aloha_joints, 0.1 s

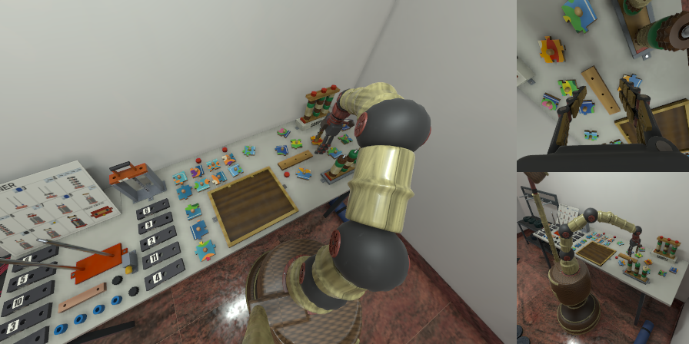R joints 25 9 43 69 9 58 -112, 612 -234 152, 9 11 -99, -99 14 -7, 70. Torso joints 88. Base. Head -9 56. Camera 47 177 827, 55 -9 -83, -16 -99 0
[0.445, 0.159, 0.744, 1.205, 0.165, 1.004, -1.962, 0.53, 0.088, 0.000, 0.000, 0.000, -0.159, 0.977]

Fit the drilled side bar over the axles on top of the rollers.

[0.373, 0.186, 0.753, 1.199, 0.113, 0.989, -2.022, 0.53, 0.088, 0.000, 0.000, 0.000, -0.159, 0.977]
